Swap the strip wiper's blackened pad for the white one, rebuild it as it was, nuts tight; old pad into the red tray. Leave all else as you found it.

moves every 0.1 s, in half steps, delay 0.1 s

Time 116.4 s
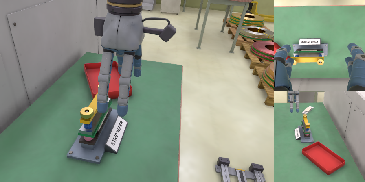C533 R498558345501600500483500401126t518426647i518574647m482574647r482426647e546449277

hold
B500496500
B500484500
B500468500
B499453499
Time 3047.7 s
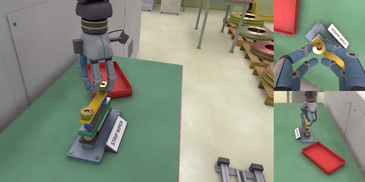C533 R480576373500600500558500418025t519480647i518520646m482511644r482489644e536457322

R498500502500520500500t500499500i500501500r500499500
R496500504500536500500m500501500
R497500508500560500500t500499500i500501500m500502500r500498500
R497500512500588500500i500501500m500503500r500498500
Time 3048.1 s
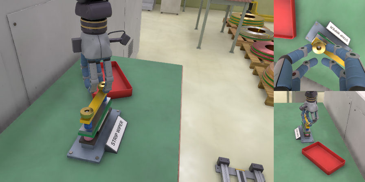C533 R479576374500600500536500407028t519477647i518522647m482512644r482488644e536457323

R500500516498608500500t500495500i500505500m500506501r500494501
R500500518498614500500t500492500i500508500m500512502r500487502
R504500518500616500500t500494499i500506500m500512502r500487502
R508502515500616500500t500498500i500503500m500510502
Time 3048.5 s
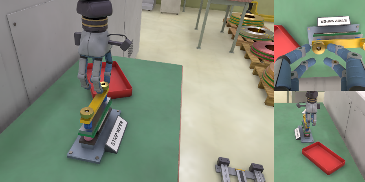C533 R479576377500600500470500405039t519471647i518527647m482520645r482480646e535458324

R512500515500616500500t500501500r500495501
R514500513498616500500
R515500508498616500500r500498500
R517500504498616500500m500501500
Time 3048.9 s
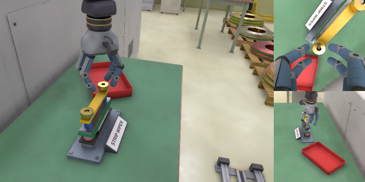C533 R481576380500600500410500457041t519471647i518528647m482527647r482473647e536458326

R518500502500616498500
R518500498500616498500
R515500494498616500500
R515500490498616500500
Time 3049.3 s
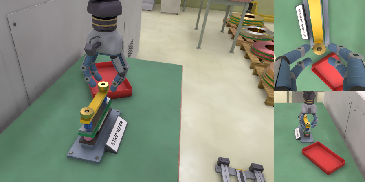C533 R485576380500600500407500536041t519471647i518528647m482528647r482472646e538457325

R513500488500616500500
R511500487500616500500
R506500485500616500500
R504502483498616500500
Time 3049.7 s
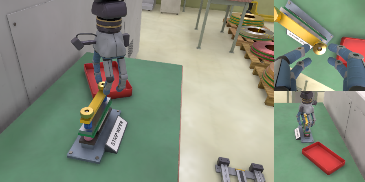C533 R488576377500600500471500596041t519471647i518528647m482528647r482472646e540456323

R500500482498616500500
R498500482498616500500
R494500485500616498500
R490500485500616498500
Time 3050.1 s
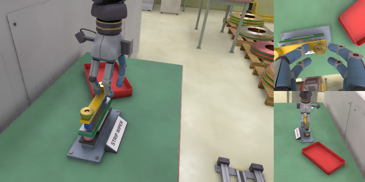C533 R487576374500600500550500587041t519471647i518528647m482528647r482472646e540455322

R486500487500616500500
R485500490498616500500
R483500494498616500500
R483500496498616500500
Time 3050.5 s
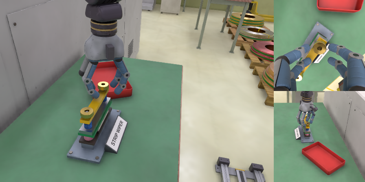C533 R485576372500600500594500533041t519471647i518528647m482528647r482472646e539455321

R484500500500616500500
R484500504500616500500
R487500506500592500500
R492500503500548500500
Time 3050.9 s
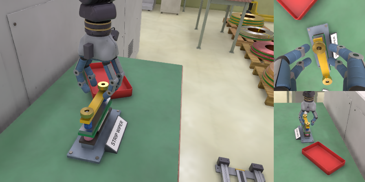C533 R481576372500600500589500455041t519471647i518528647m482528647r482472646e537456321

hold
hold
hold
Rt500505499i500496500m500496500r500503500
Rt500506499i500493500m500495500r500507500
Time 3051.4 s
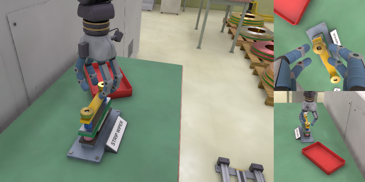C533 R481576372500600500583500445040t519472647i518528647m482528647r482472646e537456321

Rt500506500i500495500m500495500r500506500
Rt500505500i500495500m500495500r500505500
Rt500504500i500495500m500495500r500505500
Rt500501499i500497499m500498499r500502499
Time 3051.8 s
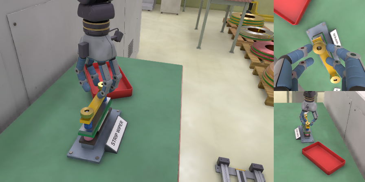C533 R481576372500600500583500445027t519478647i518522647m482521647r482479646e537456321

Rt500505498i500492497m500493498r500507498
Rt500510497i500486495m500488496r500512496
Rt500512496i500484494m500486495r500514495
hold
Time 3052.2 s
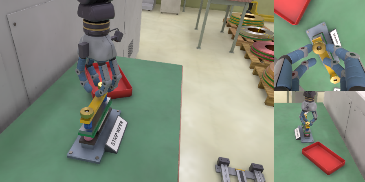C533 R481576372500600500584500445025t519480646i518520646m482511643r482490643e537456321

R500500500500496500500t500512496i500482494m500493497r500507497
R502500498500486500500r500503499
R506500497500470500500m500497499
R508500497500450500500
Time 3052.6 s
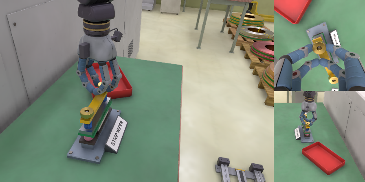C533 R481576372500600500589500454024t519480646i518520646m482507642r482493642e537456321

R512500497500426500500
R514500498500402500500
R516498500502388500500
R517500504502382500500
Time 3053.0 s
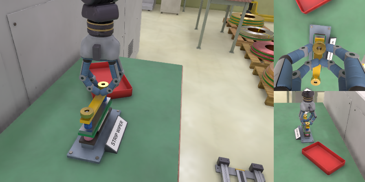C533 R484576371500600500599500514024t520480646i518520646m482507642r482493642e539455321

R517498506502380500500i500484494m500499500r500501500
R514500513500380500500t499511496
R512500513500380500500t499510497i501485495
R508500515500382500500t499509497i501486495m500500501r500500501
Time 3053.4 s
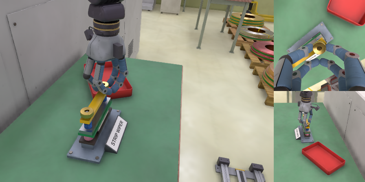C533 R487576374500600500557500582024t520481646i518520646m482507642r482493642e540455322

R508500513500380500500i501487496m500501501r500499501
R504500518500380500500t499508498i501487496m500502501r500498501
R498500518502380500500t499507498i501488497
R498500516502382500500t499506498i501490497m500503501r500497501
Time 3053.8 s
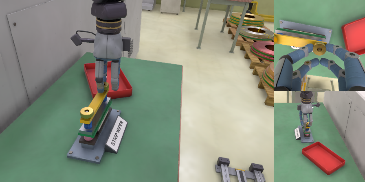C533 R487576376500600500488500599024t519480647i518521647m482508643r482492643e540455323

R492500515500382502500t499506498i501491497m500504501r500496501
R491500513500380500500t499505498i501492497m500504501r500496501
R487500512502380500500i501492498
R483500508502380500500t499507498i501489497m500499500r500501500
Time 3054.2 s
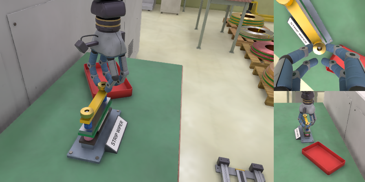C533 R485576379500600500413500549025t519480647i518521647m482512644r482488644e538457325

R483498506500382500500t499510497i501485495m500494498r500506498
R482500500500382500500t500512496i501483494m500492497r500508497
R482500498502382502500i501483494
R481500496502380502500t499510497i501487496m500499500r500501500
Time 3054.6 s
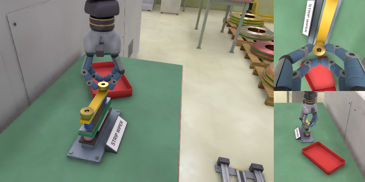C533 R482576380500600500405500470024t519480647i518520646m482507642r482493642e536458326

R485500492502380500500t499508497i501489496m500502501r500498501
R485500490502380500500t499507498i501492498m500504502r500496502
R488500485500382500500t499505498i501494498m500507502r500493502
R492498483500382502500i501494499
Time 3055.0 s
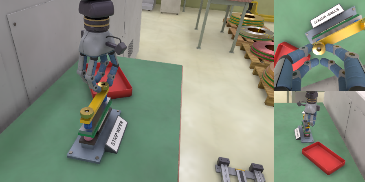C533 R479576378500600500458500409025t519479647i518520647m482510644r482490644e535458325

R496500482500382500500i501494498m500504501
R500500482502380500500t499508497i501491497m500499499r500501499
R500500484502392500500t499512496i501486495m500493497r500507497
R505498487500416502500t500513495i501483494m500490496r500510496
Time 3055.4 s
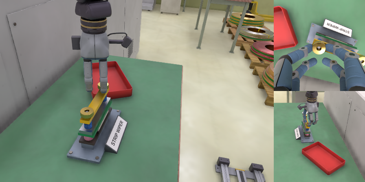C533 R479576375500600500529500404025t519479647i518520647m482513644r482487644e535458323

R505500491500446500500i501483494
R504500496500474500500t500513496i501483494
Ri501484494r500502499
Rt499512496i501485495m500498500r500502500
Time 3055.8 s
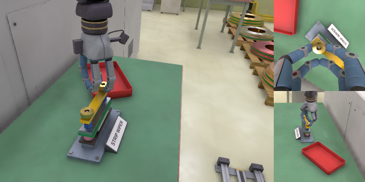C533 R480576373500600500558500418024t519480647i518519646m482507642r482493642e536457322

Rt499511496i501486495m500499500r500501500
R500500500500504500500t500506498i501493498m500499500r500501500
R500500502500508500500t501500500i500499500m500500499r500500499
R498500502500520500500t500499500i500501500
R496500504500534500500m500501500r500499500
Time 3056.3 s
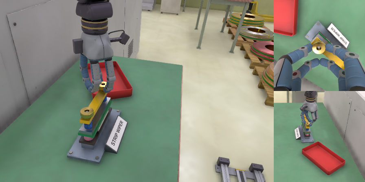C533 R479576373500600500552500415027t520478647i518521647m482507642r482493642e536457322

R497500508500558500500t499500500i500501500m500501500r500499500
R497500512498586500500t500499499m500502500r500498500
R498500516498604500500t500496500i500505500m500506501r500494501
R500500518498610500500t500492499i500507500m500515503r500485503
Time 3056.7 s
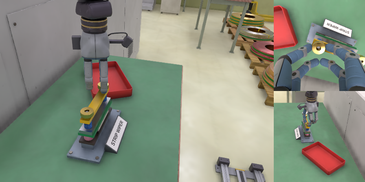C533 R479576376500600500501500400030t519476647i518522647m482509642r482491642e535458324

R504500518500612500500t500494500m500516504r500484504
R508502515500612498500t499498500i500503500m500513503r500486503
R510502513498612498500m500508502r500492502
R513500511498612500500
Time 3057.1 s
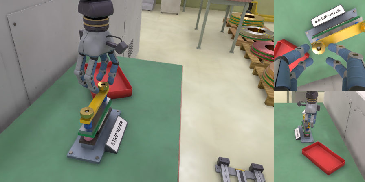C533 R480576379500600500430500429041t518471647i518528647m482525646r482475646e535459325

R515498508500612500500t500501500m500503501r500498501
R515500506500612500500
R516502502500612500500m500501500r500499500
R518500500498612500500
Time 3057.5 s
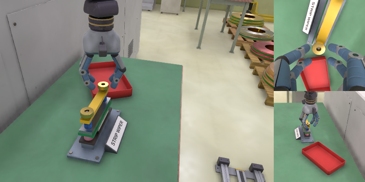C533 R483576380500600500400500499040t518472647i518528647m482528647r482473647e537458326

R518500496498612500500
R515500494498612500500
R513500488500612500500
R511500489500612500500
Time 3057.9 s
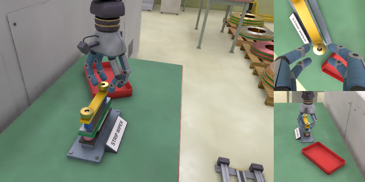C533 R486576379500600500429500570040t518472647i518528647m482528647r482472646e539456325

R507500489500588498500
R503500494498546498500
hold
hold
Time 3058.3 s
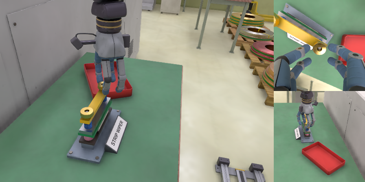C533 R487576377500600500462500592040t518472647i518528647m482528647r482472646e540456324

hold
Rt500504500i500496500m500497500r500503500
Rt500505500i500494500m500495500r500506500
Rt500505500r500504500
Rt500505500i500494500m500495500r500504500
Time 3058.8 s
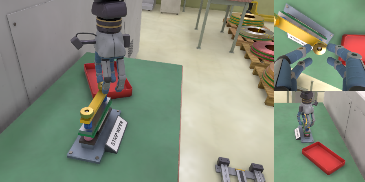C533 R487576377500600500461500592031t518476647i518523647m482524646r482476646e540456324

Rt500505500i500495500m500495500r500504500
Rt500504500i500499499m500495500r500504500
Rt500501500i500497499m500499500r500501500
Rt500505498i500491497m500495498r500505498
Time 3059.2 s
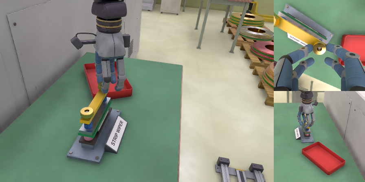C533 R487576377500600500461500592027t518479647i518522647m482519646r482480646e540456324

Rt500509497i500484495m500489496r500511496
Rt500512495i500481493m500485494r500514494
R500500502500496500500m500489496r500511496
R500500502500486500500t500513495i500480493m500493497r500507498
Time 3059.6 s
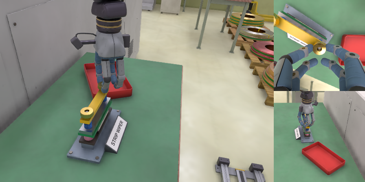C533 R487576377500600500461500592024t518480646i518521646m482507642r482492641e540456324

R498500504502468502500m500497500
R497500506502450502500t500513496
R493498509500426500500i500481494
R489500509500404500500t500511496i500483494m500499499r500501500
